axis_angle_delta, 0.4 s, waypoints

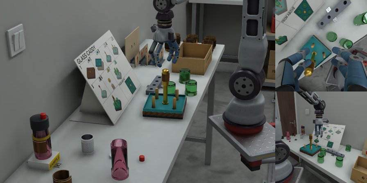R 575 -234 1009, 0 1 -100, -96 -27 -1, 59, tips 18 -38 147, 18 37 147, -18 37 146, -18 -36 147. Base. Camera 1241 1463 1672, -28 -87 -40, -95 31 -2

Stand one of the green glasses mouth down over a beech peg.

position: -4.6 -4.9 -10.2; rotation: -0.05 0.03 1.00 8.3; gripper: 5.9; thumb: 0.0 0.0 0.0; index: 0.0 0.1 0.0; middle: 0.0 -0.1 0.0; ring: 0.0 0.0 0.0
base: 0.0 0.0 0.0
